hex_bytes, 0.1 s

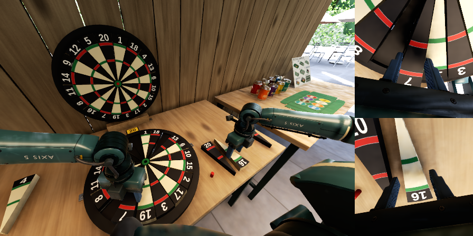R 253 435 341, 0 100 0, 86 0 50, 57. L -147 418 158, -1 100 -8, 99 0 -10, 41. Base. Camera 1274, 0 58 81, 100 0 0

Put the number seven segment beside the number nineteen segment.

8007FF81A8008008007A88107FE8188068327FFAD3800800800
